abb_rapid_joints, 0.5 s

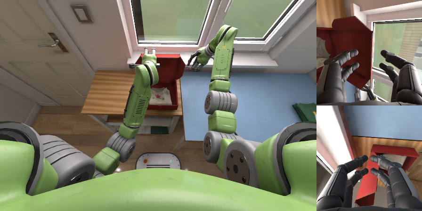R joints 11 24 52 38 158 128 -50, 668 -214 237, 25 34 -91, -97 3 -26, 4, tips 18 -10 147, 18 10 146, -18 10 146, -18 -10 146. L joints -27 -15 58 90 130 89 -8, 614 41 336, 88 -1 -47, 47 -2 88, 53, tips 19 34 146, 18 -34 146, -18 -34 147, -18 35 147. Torso joints 707. Base. Head 0 62. Camera 98 -1 775, 47 0 -88, 0 -100 0
T_ROB_R: MoveAbsJ [11.0,23.7,52.5,38.1,157.5,127.5,-50.2], vmax, fine, tool0;
T_ROB_R: g_MoveTo 3.6;
T_ROB_R: Set_thumb [18.4,-10.0,146.5];
T_ROB_R: Set_index [18.4,9.5,146.4];
T_ROB_R: Set_middle [-18.4,10.0,146.4];
T_ROB_R: Set_ring [-18.4,-10.0,146.5];
T_ROB_L: MoveAbsJ [-26.6,-14.7,57.6,90.2,129.8,89.3,-7.9], vmax, fine, tool0;
T_ROB_L: g_MoveTo 52.9;
T_ROB_L: Set_thumb [18.7,34.4,146.3];
T_ROB_L: Set_index [18.4,-34.5,146.5];
T_ROB_L: Set_middle [-18.4,-34.2,146.6];
T_ROB_L: Set_ring [-18.4,34.8,146.6];
Set_torso [707.3];
Set_base [0.0,0.0,0.0];
Set_head [0.0,62.0];

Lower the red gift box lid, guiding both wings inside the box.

T_ROB_R: g_MoveTo 3.9;
T_ROB_R: Set_index [18.4,9.9,146.5];
T_ROB_R: Set_middle [-18.4,9.4,146.9];
T_ROB_R: Set_ring [-18.4,-9.4,146.8];
T_ROB_L: MoveAbsJ [-26.2,-16.0,61.1,90.4,128.7,96.2,-12.2], vmax, fine, tool0;
T_ROB_L: g_MoveTo 53.4;
T_ROB_L: Set_thumb [18.7,33.8,146.4];
T_ROB_L: Set_index [18.4,-34.8,146.4];
T_ROB_L: Set_middle [-18.4,-34.5,146.6];
T_ROB_L: Set_ring [-18.4,35.1,146.2];
Set_base [-0.1,-0.2,0.0];
